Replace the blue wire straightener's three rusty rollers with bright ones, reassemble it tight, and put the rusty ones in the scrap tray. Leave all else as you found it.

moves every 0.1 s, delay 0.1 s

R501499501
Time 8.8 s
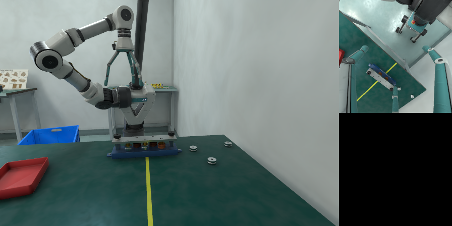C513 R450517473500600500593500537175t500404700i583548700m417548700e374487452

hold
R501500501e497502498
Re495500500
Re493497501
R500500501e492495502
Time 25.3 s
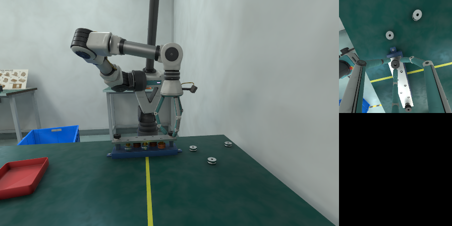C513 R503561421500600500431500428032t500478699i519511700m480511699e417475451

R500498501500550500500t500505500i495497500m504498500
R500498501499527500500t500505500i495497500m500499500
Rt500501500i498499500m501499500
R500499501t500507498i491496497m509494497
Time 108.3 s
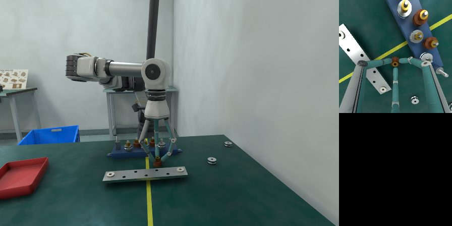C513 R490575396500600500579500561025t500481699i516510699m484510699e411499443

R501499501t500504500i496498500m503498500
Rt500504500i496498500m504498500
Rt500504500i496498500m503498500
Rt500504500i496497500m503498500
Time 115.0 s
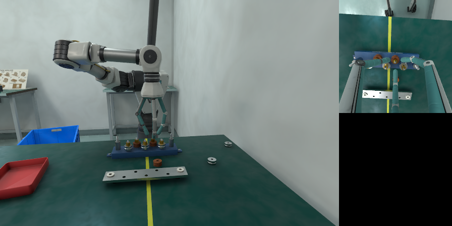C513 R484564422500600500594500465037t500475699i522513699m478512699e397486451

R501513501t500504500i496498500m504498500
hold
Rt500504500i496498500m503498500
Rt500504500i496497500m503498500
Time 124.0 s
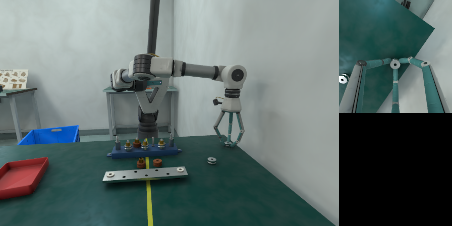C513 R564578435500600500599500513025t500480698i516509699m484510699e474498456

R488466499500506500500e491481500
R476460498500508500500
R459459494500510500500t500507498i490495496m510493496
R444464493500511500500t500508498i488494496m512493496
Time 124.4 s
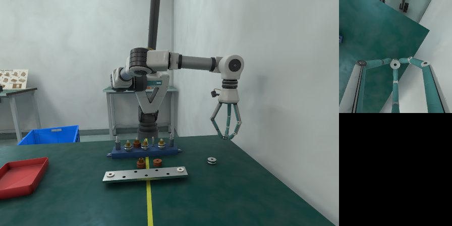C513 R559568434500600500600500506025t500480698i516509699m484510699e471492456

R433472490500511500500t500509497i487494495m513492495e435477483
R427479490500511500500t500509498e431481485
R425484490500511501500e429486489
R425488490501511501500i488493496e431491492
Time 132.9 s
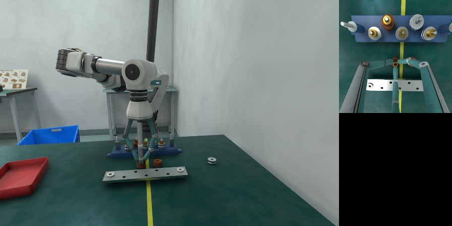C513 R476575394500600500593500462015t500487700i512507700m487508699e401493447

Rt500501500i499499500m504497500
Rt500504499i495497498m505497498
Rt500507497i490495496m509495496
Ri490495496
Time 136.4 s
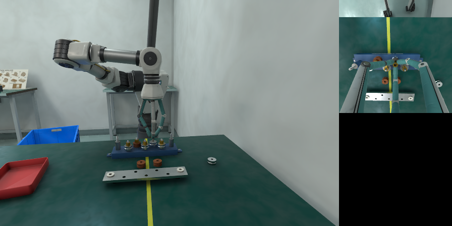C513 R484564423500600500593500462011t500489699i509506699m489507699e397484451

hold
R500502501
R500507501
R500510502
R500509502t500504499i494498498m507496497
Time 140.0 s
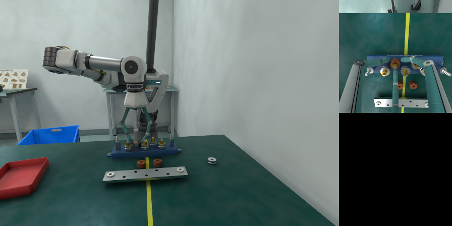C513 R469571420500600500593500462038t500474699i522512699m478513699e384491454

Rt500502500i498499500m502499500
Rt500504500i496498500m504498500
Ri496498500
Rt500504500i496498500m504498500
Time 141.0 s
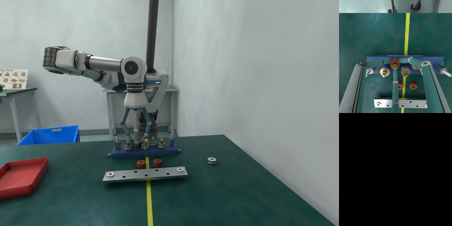C513 R469572420500600500593500462026t500480699i516509699m483510699e383491454

hold
Rt500508498i490494496m511493496
Rt500506498i492496497m509494496
hold
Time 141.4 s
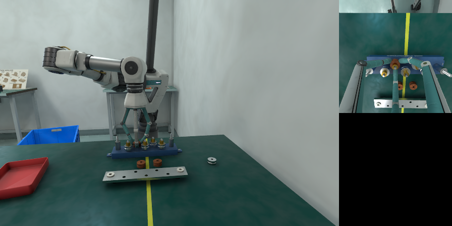C513 R469572420500600500593500462025t500480699i515509699m483510699e383491454

Rm509494497
hold
hold
R500491501
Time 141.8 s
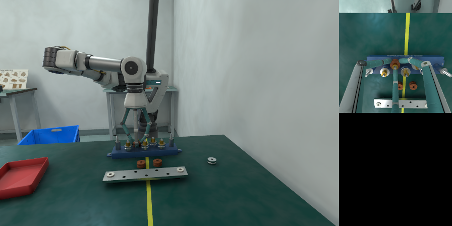C513 R469572420500600500593500462025t500480698i515509699m483510699e383491454

R500482501
R501469500e501488503
R500461499500501500500e502486505
R495462493e501486505
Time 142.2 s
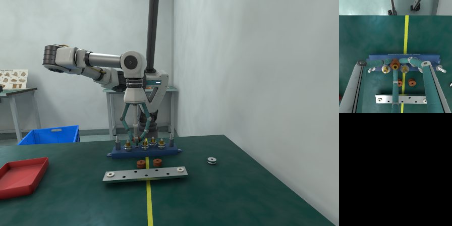C513 R469566420500600500593500462026t500481698i516509699m483510699e383489455

R489469484500502500500i490494497m510493497
R479482471500503500500t500508498i489493496m511493496
R472493459500503500500t500509498i488493496m513492496
R467504453500503500500m514491495
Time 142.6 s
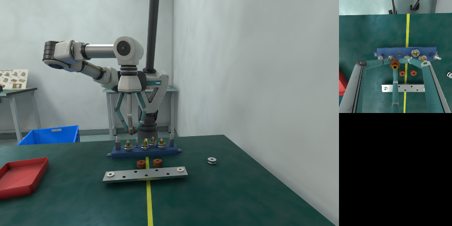C513 R464556413500600500592500460025t500480698i515509699m483510699e383485457

R467512451500503500500e498513496
R470522456
R474531462499503501500t500510497
R481540473
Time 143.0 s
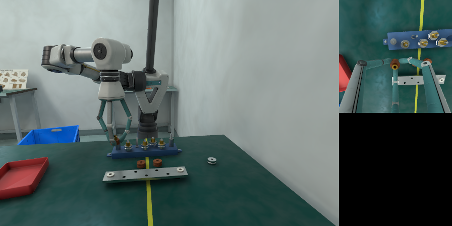C513 R454560399501600501590500457025t500480699i515509699m483510699e381490456

R488544483499503501500
R494538492499502500500e501515495
R498528498t500507498i491495497m510493496
R500515500t500502499i497498499m503498499
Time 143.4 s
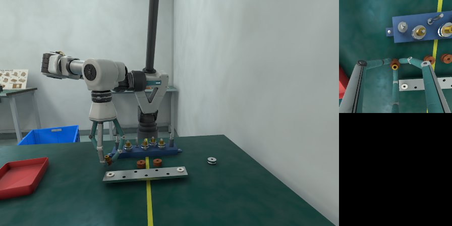C513 R448576390500600501589500454025t500481699i515509699m483510699e381496454

Rt500499500i501500500m499500500
Rt500499500i501501500m499501500
Rt500499500i502501500m499501500
Rt500499500m499501500
Rt500499500
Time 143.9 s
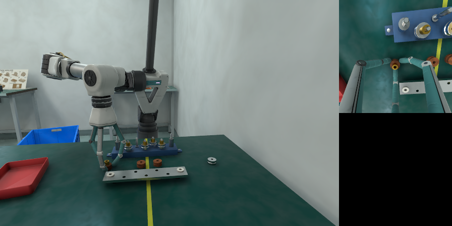C513 R448579390500600500589500454029t500478699i517510699m481511699e381497454

hold
Rt500501500
Rt500501500
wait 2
R501489502
R501479502t500499500i501501500m498501500
R501469502
R504467502t500498500i502502500
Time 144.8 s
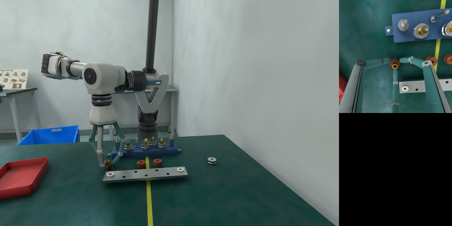C513 R449576390500600500589500454031t500478699i518510699m480512699e381496454

R517475502t500498500i503502500
R534486504m499500500e526491490
R553495506t500499501e539492485
R566498507t500499501e549492483
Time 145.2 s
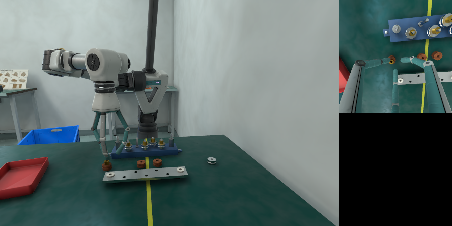C513 R453568391500600500589500454036t500476699i521512699m479512699e385493453

R573498508e556496482
R576498508e560497484
R576499508e563500486
R577499508e564501490
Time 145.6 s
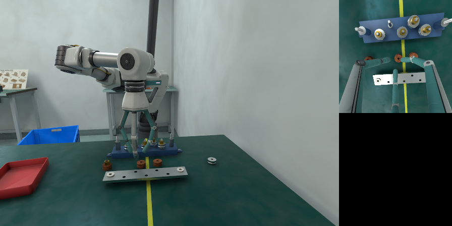C513 R474567392500600500589500454037t500475700i522513699m478512699e403490447

R577499508e567503493
R576499508e570506496
R576499508e572507501
R576498509e574510505
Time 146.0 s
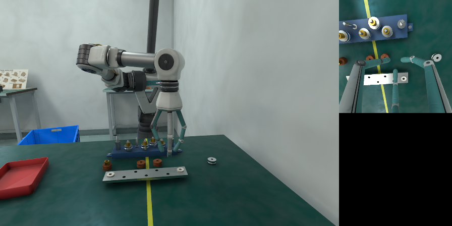C513 R503568395500600500589501454037t500475700i522513699m478512699e426490445

R573500509e574513510
R567501508e572516513
R553504506e559516514
R537505505
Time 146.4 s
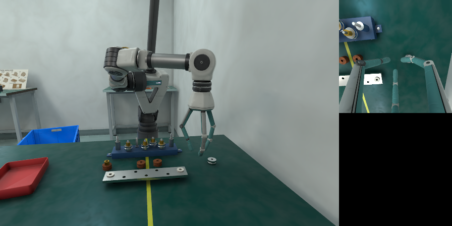C513 R529568397500600501589501454037t500475700i522513699m478512699e451493447

R520504503
hold
R502499502
hold
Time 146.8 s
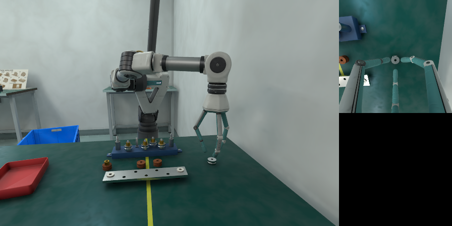C513 R538570398500600500589501454037t500475700i522513699m478512699e462496450

hold
hold
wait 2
R500509502
R499519502
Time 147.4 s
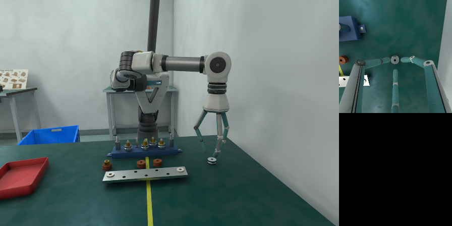C513 R539570398500600500589500454037t500475700i522513699m478512699e462496450

R499525502
R499522502
R500513502
hold
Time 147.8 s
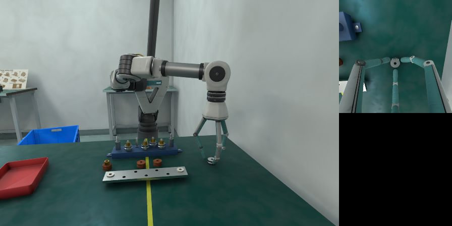C513 R539577398500600500589500454037t500475700i522513699m478512699e461499449

R500501501
Rt500503500i498499500m503499500
Rt500506500i496498500m504498500
R500499502m504498500
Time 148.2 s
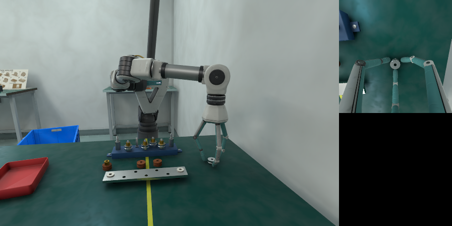C513 R539579398500600500589500454036t500476700i521512699m479512699e460500449

Rt500506500i496498500m504498500
Rt500500499i496498500m504498500
Ri496497500m501500500
Rt500505499i497498499m504498499
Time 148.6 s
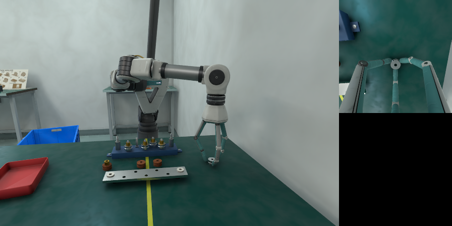C513 R538579398500600500589500454027t500480699i517510700m483510700e460500449

Rt500510498i492495497m509495497
Rt500513497i487493495m514492495
Ri486491494m515491494
hold
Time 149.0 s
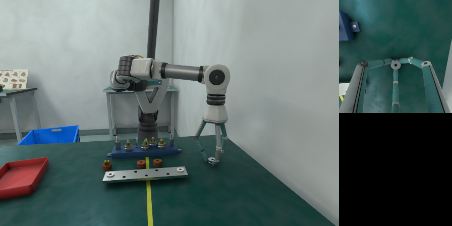C513 R539579398500600500589500454024t500483699i516510699m483510700e460500449

Ri486492495
Ri487493495m514491495
hold
hold
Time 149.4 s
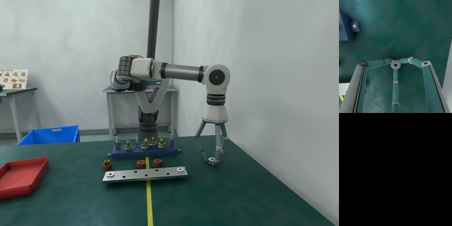C513 R539579398500600500589500454024t500483699i516510699m484510699e460500449

R500489502
R498478502e504490504
R493462503500499500500
R485452506
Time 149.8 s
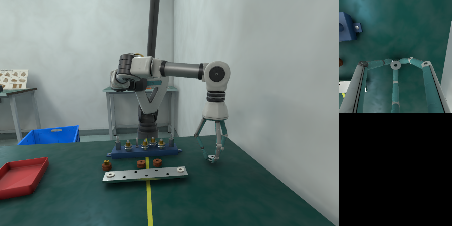C513 R538576398500600500589500454024t500483699i516510699m484510699e460499449

R471449511500498500500
R458453515500498500500
R445462518500498500500e437473494
R437472521500498500500e430477496
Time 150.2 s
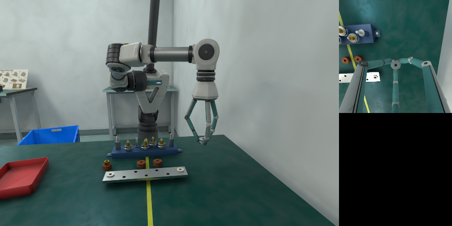C513 R528558401500600500590500456024t500483699i516510699m484510699e449489448

R432482523e426483499
R431489524501498501500e425491502
R430494524t500512496i486493495m514492495e428496505
R430497524501498501500e429500508
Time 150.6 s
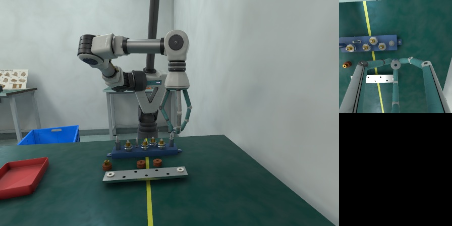C513 R504553409500600499591499458024t500483699i516510699m484510699e423481448

R430498524e430504513
R432500523501498500500i487493496e432507516
R440507521
R451515517501498501500
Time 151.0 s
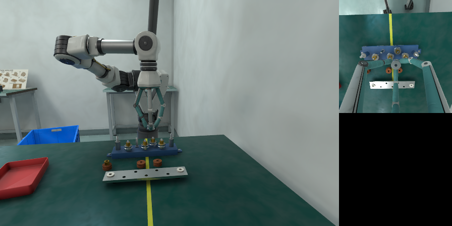C513 R480553417501600499592499460024t500483699i516511699m484511699e397481452

R468521512t500511497i486492495m514492495
R483521507500498501500
R494515504
hold
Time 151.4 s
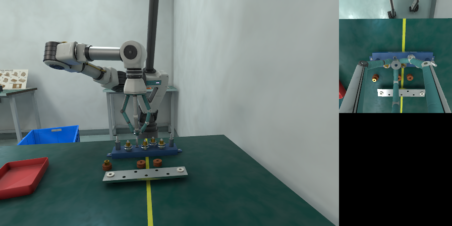C513 R469560420500600500592500462024t500484699i516510699m484511699e384486456

R500501502
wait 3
Ri486493495
hold
hold
R499500501
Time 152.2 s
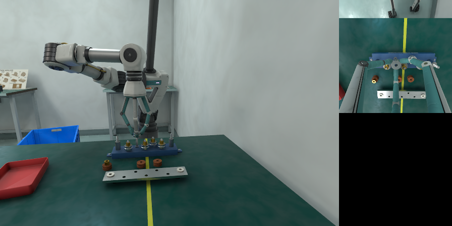C513 R469561420500600500593500462024t500484699i516511699m484511699e384487456

R499502501
R499505501
R499506501
R500505501
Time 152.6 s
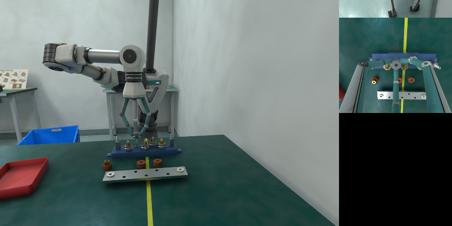C513 R468563420500600500593500462024t500484699i516511699m484511699e383488456

hold
hold
Ri486494495m514493495
hold
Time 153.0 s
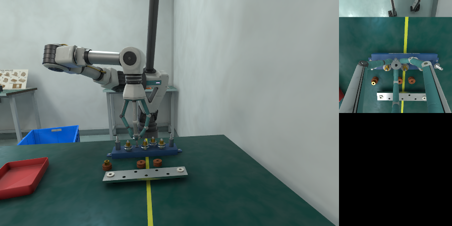C513 R468564420500600500593500462024t500484699i516511699m484511699e383488455

hold
R501507501
R501515501
R500521501e500508497
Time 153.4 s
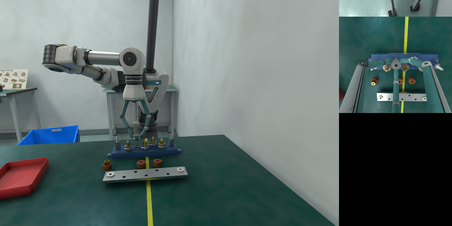C513 R468565420500600500593500462024t500484699i516511699m484512699e383489455

R500519501t500508498i489495497m510494497
R500511501t500503499i496498499m504498499
R501504501t500499500i501500500m499500500
Rt500499500i501501500m499501500
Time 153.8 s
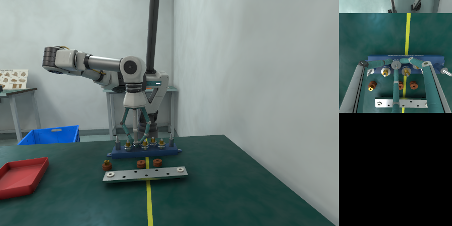C513 R468571420500600500593500462025t500483699i517511700m484512700e383491455

Rt500498500i501501500m498501500
Rt500498500i501501500m498501500
Rt500497500i502501500
Rt500497500
R500499502t500497500i501500500m499499500
Rt500498500m499499500
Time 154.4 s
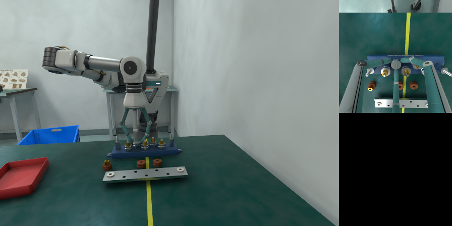C513 R468572420500600500593500462033t500478699i520513700m481514700e383491455

Rm499499500
Rt500499500i500499500
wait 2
R501487501
R501476501t500502500i497498500m502498500
R501464501t500504500i496497500m504497500
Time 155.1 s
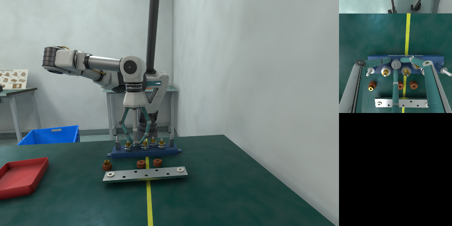C513 R468570420500600500592500462034t500476699i520512700m480512700e383491455

R499462499t500504500i497498500
R491471487i495497499m504497499e499491504
R482485473t500507498i490494497m509494497
R473496458t500501500i501500500m499500500
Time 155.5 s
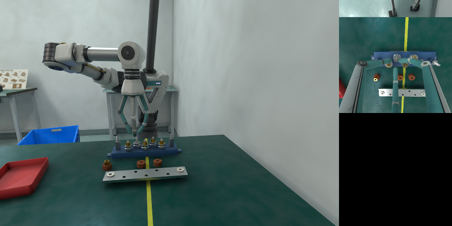C513 R466559418500600500593500462023t500481699i515508699m485509699e383487456

R466503449i504502501m497502501
R463508445
R464510447e501512495
R472515459
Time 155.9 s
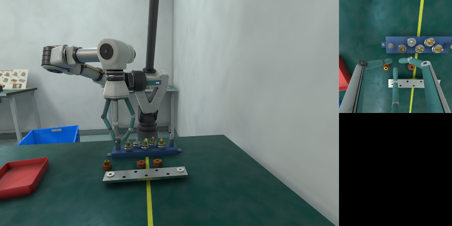C513 R455560400500600501593500462024t500482699i516509699m484509699e381490456

R482517472
R491512486
hold
hold
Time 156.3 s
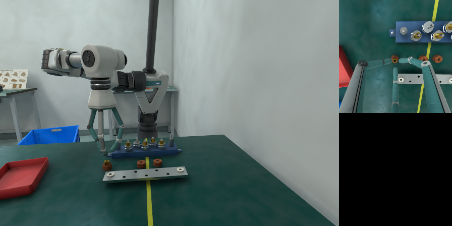C513 R449565391500600501593500462024t500482699i516509699m484509699e382493455

R500499501
hold
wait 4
R501508501
R501517501
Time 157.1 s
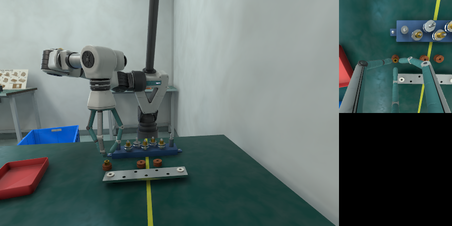C513 R448566390500600500593500462024t500482699i516509699m484509699e381493455

R501523501
R500521501
R500513501
hold
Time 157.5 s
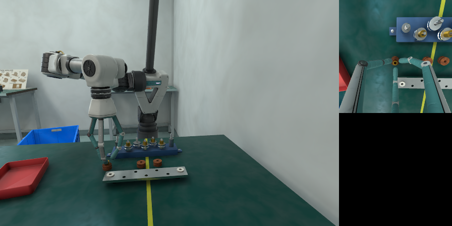C513 R448573390500600500593500462024t500482699i516509699m484509699e381496454

hold
Rt500502500i498499500m502499500
Rt500504500i496498500m504498500
Ri496498500
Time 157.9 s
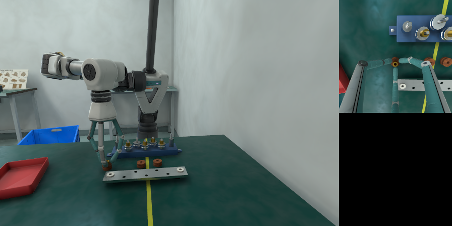C513 R448575390500600500593500462023t500482699i516509699m484509699e381497454

Rt500504500i496498500m504498500
Rt500504500i496498500m504498500
Rt500504500i496498500m504497500
Rt500501500i498499499m502499499
Rt500504498i493496497m507496497
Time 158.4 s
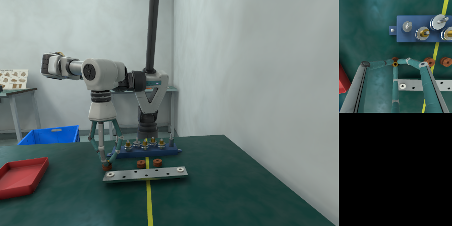C513 R448575390500600500593500462013t500487700i511506700m489507700e381497454

Rt500506497i491495496m509494496
Ri492495497m508495497
hold
hold
